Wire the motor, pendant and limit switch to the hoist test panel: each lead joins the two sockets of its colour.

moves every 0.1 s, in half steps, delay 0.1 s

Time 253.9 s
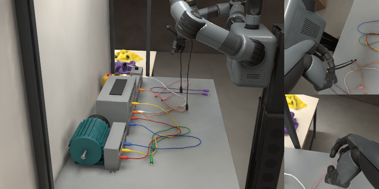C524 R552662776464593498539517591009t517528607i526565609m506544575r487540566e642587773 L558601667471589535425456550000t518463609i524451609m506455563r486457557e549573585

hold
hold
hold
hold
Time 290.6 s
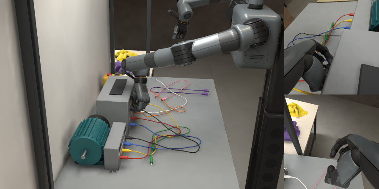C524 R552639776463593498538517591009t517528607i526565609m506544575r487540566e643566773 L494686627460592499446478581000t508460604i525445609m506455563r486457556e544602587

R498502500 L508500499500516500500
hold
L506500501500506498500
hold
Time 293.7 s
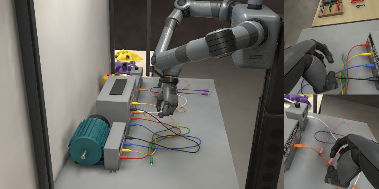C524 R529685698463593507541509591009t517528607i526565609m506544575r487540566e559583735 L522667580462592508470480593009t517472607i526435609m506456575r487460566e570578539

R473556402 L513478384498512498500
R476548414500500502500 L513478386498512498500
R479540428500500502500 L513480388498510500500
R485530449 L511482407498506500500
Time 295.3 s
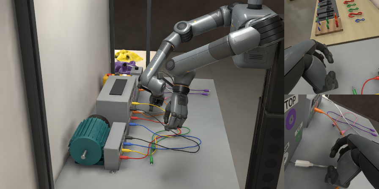C524 R517708671486599508533497594009t517528607i526565609m506544575r487540566e558610698 L527660542464593509481483597009t517472607i526435609m506456575r487460567e604564527

R498526498501496494500
R500518500
R500514500
hold
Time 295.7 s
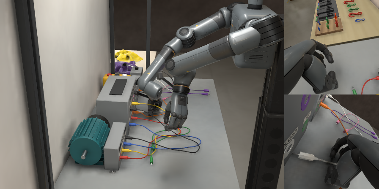C524 R517712671489599509531495595009t517528607i526565609m506544575r487540566e559613695 L527660542463593510481483597009t517472607i526435609m506456575r487460567e604564527

hold
hold
Rt500504501i500495500
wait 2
Ri500495500
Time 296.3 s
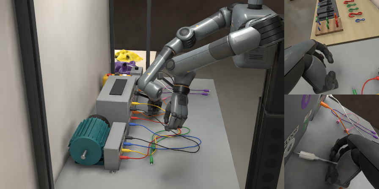C524 R517712670488599508531496595004t517531607i525561609m506544575r487540566e560614694 L527661542463593510481483597009t517472607i526435609m506456575r487460567e604564527

R500504504i500495500
hold
Rt500502501i500495500
Rt500503501i500495500
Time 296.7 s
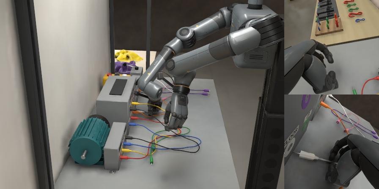C524 R517712670488599508531496595001t518532607i525556609m506544575r487540566e560614694 L527661542463593510481483597009t517472607i526435609m506456575r487460567e604564527

Rt500503501i500495500
Rt500504500i500495499
Rt500504500i500495499
hold
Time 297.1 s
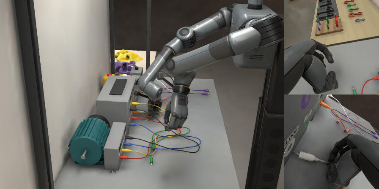C524 R517712670488599508531496595000t518536607i524550609m506544575r487540566e560614694 L527661542463593510481483597009t517472607i526435609m506456575r487460567e604564527

Rt500504501
Rt500502499
Rt500506498i499494496m500500497r500500498
Rt500509495i499491493r500500497
Rt501510496m500500497
R503498506m500500497r500500497
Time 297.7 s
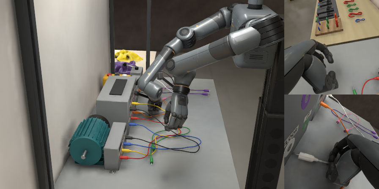C524 R517712670488599508531496595000t518536607i524549609m506544573r487541564e560614694 L527660542463593510481483597009t517472607i526435609m506456575r487460567e604564527

R509484513m500500497r500500497
R525478528m500500497
R547484546m500500497r500500497
R555492555t500508496i499491494m500500497
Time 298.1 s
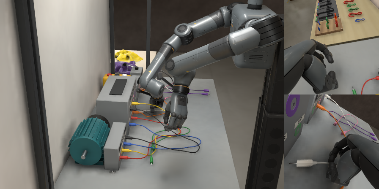C524 R523709676488599509531495595000t518536607i524549609m506544569r487541561e557609704 L527661542464593510481482597009t517472607i526435609m506456575r487460567e604564527

R549500550t500509495i499490493m500500497r500501497
R535510535500500498500m500500497
R520516518m500500497r500501498
R509514507t500507497i499493495m500501498r500501498
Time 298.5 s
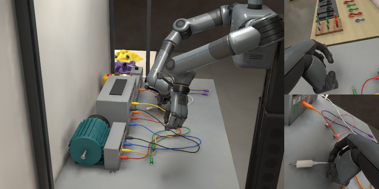C524 R530710684488599508531496595000t518536607i524549609m506544565r487541558e556607713 L527660542463593509481483597009t517472607i526435609m506456575r487460567e604564527

Rt500504499i500495497
R500502500t500504498
Rr500501500
hold
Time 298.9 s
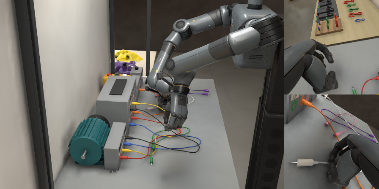C524 R531712685489599509531495595000t518536608i524549609m506545564r486542556e557608713 L527660542464593510481483597009t517472607i526435609m506456575r487460567e604564527

Rt500504498i500497497m500500501r500500502
Rt499499499i500504499m500499505r500499505
Rt499494500i501512500m500498508r500500506
Rt499492500i501514500m500500506r500498508
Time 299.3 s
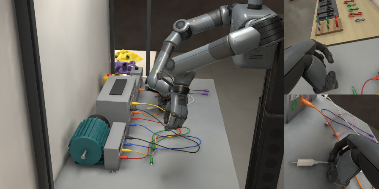C524 R531712685489599509531495595000t518536607i524551608m506544567r487542559e557608713 L527660542464593510481483597009t517472607i526435609m506456575r487460567e604564527

Rm500501506r500498506
Rm500501504
Ri500502500
hold
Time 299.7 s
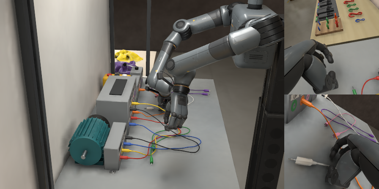C524 R531712685489599509531495595009t517528607i526564609m506544575r487540566e557608713 L527660542464593510481483597009t517472607i526435609m506456575r487460567e604564527

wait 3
R500498500
R500494500
R500488500
R500480500
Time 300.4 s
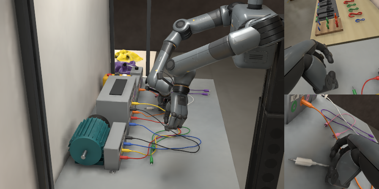C524 R531711685489599509531495595009t517528607i526564609m506544575r487540566e557607713 L527660542464593510481483597009t517472607i526435609m506456575r487460567e604564527

R500470500
R500462500
R500456500
R502464500
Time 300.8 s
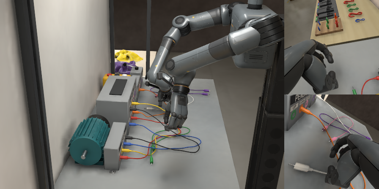C524 R531702684489599509531495595009t517528607i526564609m506544575r487540566e555601716 L527660542464593510481483597009t517472607i526435609m506456575r487460567e604564527

R500482500
hold
hold
hold
R500476502
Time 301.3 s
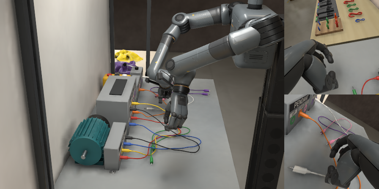C524 R531700684489599509531495595009t517528607i526564609m506544575r487540566e555600717 L527660542464593510481483597009t517472607i526435609m506456575r487460567e604564527

R500446500
R500416500
R502402500
R500408500
